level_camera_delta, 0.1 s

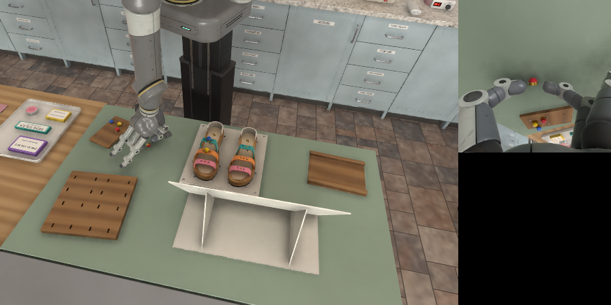R -253 831 767, -18 98 7, -66 -7 -74, 28, tips 0 -27 158, 30 125 157, 0 24 160, -30 122 160. Base. Camera 847, 4 75 66, 100 -6 0

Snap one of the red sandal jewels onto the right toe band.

R500507501500500500499t500500500i500499500m500500500r500504496 B500500500
